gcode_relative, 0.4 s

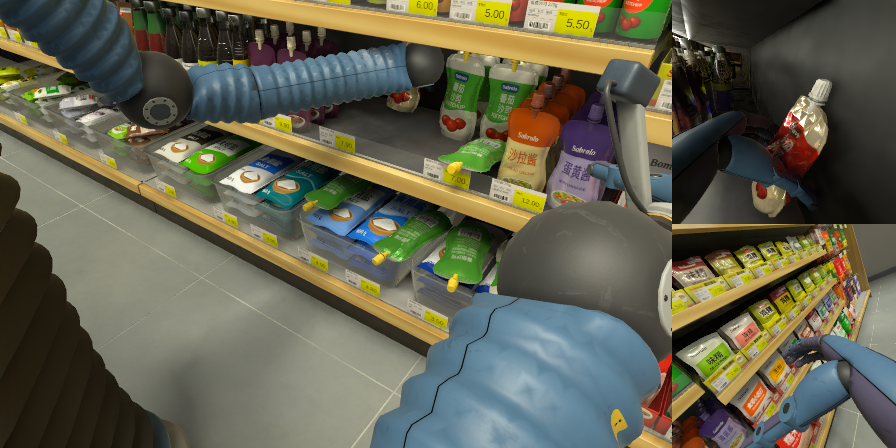R 797 -17 657, 45 86 -26, 89 -46 0, 116, tips 15 -27 139, 23 111 142, 6 111 142, -11 111 137. L 788 778 474, 50 62 -61, 69 -71 -14, 71, tips 14 6 144, 23 -80 142, 6 -79 142, -10 -80 137. Camera 468 -317 866, 10 81 -58, 99 -13 -2

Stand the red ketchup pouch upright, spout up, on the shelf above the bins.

T2 G91 G1 X0.0 Y0.0 Z0.0 A0.0 B0.0 C0.0 S55.8
T2 M100 (thumb) 0.0 0.9 -0.1
T2 M100 (index) 0.0 3.4 -0.9
T2 M100 (middle) -0.1 3.0 -0.5
T2 M100 (ring) -0.1 6.4 0.6
